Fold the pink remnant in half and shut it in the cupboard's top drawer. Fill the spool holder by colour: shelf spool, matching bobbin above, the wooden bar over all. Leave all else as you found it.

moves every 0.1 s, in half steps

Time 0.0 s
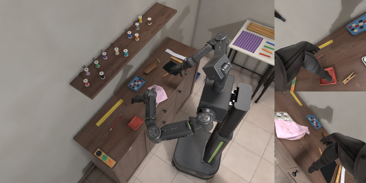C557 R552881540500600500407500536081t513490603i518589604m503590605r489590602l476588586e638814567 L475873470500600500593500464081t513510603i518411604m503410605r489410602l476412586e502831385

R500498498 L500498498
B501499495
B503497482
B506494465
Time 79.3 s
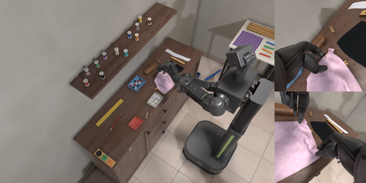C557 R554915550467594503507500600000t512535605i519541605m504538606r491536547l482535543e640887506 L525906569499600500568500427034t512484605i520438606m505438606r492466554l481467548e561839483

Lr500500502l500500501
Ll501500501
Ll501500501
hold
Ll500500501
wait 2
L506464491
L509436480t500497500i500503500m500503500l500501501
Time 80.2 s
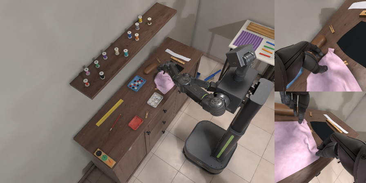C557 R555915550467594503507500600000t512535605i519541605m504538606r491536547l482535543e640887506 L525905569499600500568500427034t512484605i520437606m505438606r492466555l482467549e560838482

L507428444t501495499m500503499l500501500e387474414
L502440406500500498500t500498500m500502500e381484386
L498460376t500496499i500503499m500502499e389494369
L496480361t500500501i500501500m501500500l501500500e407496363
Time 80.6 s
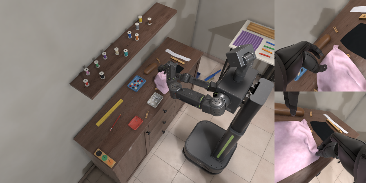C557 R554915550467594503507500600000t512535605i519541605m504538606r491536547l482535543e640887506 L525895557499600500568501427028t513481604i520441605m505440605r492466555l482468550e540835465

L499500356499502498500e427500366
L501514356499504498500t500501500i500499500m500499500e443504367
L506526360499508498500e458508373
L509534366498508500500e470510374
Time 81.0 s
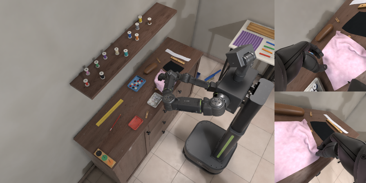C557 R554915550467595503507500600000t512535605i519541605m504538606r491536547l482535543e640887506 L525896534499600501567501425027t513481604i520441605m505440605r492466555l482467550e529835443

L511534385498508500500e482508395
L509530410499508498500
L507518446
hold
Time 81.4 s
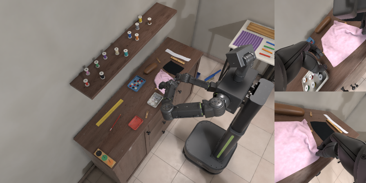C557 R554914550467594503507499600000t512535605i519541605m504538606r491536547l482535543e640887506 L526902517500600501563501423028t513481604i520441605m505440605r492466555l482467550e526836427

hold
L502500499
hold
L502498499
Rt502516494i499494498m500495496
Rt501503498i501505501m501505499r500500502l501499503
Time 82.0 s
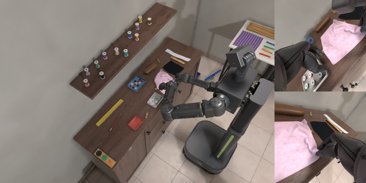C557 R554914550467595503507499600000t512535605i519541605m504539606r491536547l482535543e640887506 L526902516500600500563500422028t513481604i520441605m505440605r492466555l482467550e526836427

Rt501489499i501514501m501516501r500497505l501498505
Rt500483499i501516500m501518500r500498504l501498506
Rt500482499i500516498m500518499r500499503
Rt500490500i500509499m500509500r500500502l500499503
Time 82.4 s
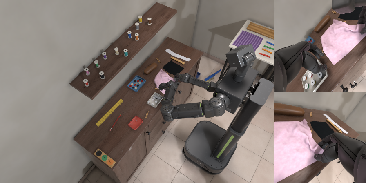C557 R554914550467595503507500600021t513522604i520556605m506556605r491534552l482533548e640887506 L526902516500600500563500422028t513481604i520441605m505440605r492466555l482467550e526836427

Rt500497500m500504500
Rr500500502l500500501
hold
Rr500500502
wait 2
R513486515500498508500 L501500504500504502500
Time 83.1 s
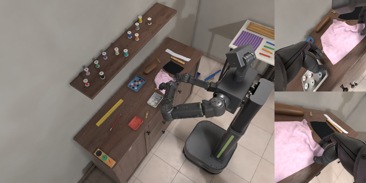C557 R554914550467595503507499600028t513519604i520560605m505560605r492534555l482533550e640887506 L526902516500600500563500422028t513481604i520441605m505440605r492466555l482467550e526836427

R520472527501492515500e535508533 L500502510500506502500
R523460532500482518500e549510546 L499504514500508500500
R518454527498470518500 L500504516500508500500
R512456519499460514500 L500504516500510500500
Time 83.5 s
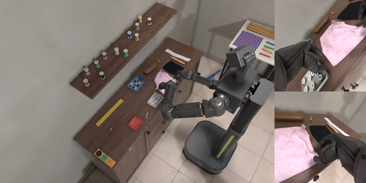C557 R557909554459591499498500600028t513519604i520560605m505560605r492534555l482533550e647888511 L526903518500600500560500420028t513481604i520441605m505440605r492466555l482467550e526836428

R505460512500456508500 L501504515500510500500
R501468506504454501500 L499504514500510500500
R497476503507456496500e521490569 L499504514500510500500
R496486501509458488500e516482580 L499504514500510500500
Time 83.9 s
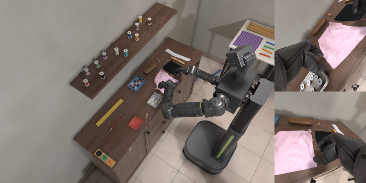C557 R557903555459591490473498596028t513519604i520560605m505560605r492534555l482533550e652888520 L525904521500600500555500416028t513481604i520441605m505440605r492466555l482467550e526836430

R496494499512460484500e509480576 L499504514502508500500
R496500499513460480500 L500502510502506500500
R497500497515460481500 L501502504
R495500497515460481500
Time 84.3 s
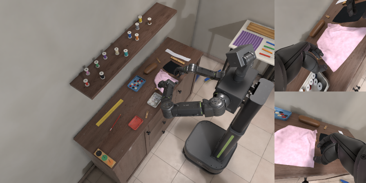C557 R556903555471595489451495587028t513519604i520560605m505560605r492534555l482533550e653885531 L525904523500600500551500414028t513481604i520441605m505440605r492466555l482467550e527836431

R495500497515460481500
R493500496513460480500
R495500497513460480500
R495500495513460480500
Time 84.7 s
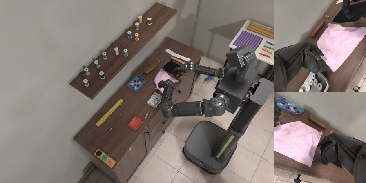C557 R556903555485599492431495572028t513519604i520560605m505560605r492534555l482533550e652882538 L525905523500600500551500414028t513481604i520441605m505440605r492466555l482467550e527837431

R495500497515460481500
R493500494515462481500
R495500495512466482500
R497500497509476488500
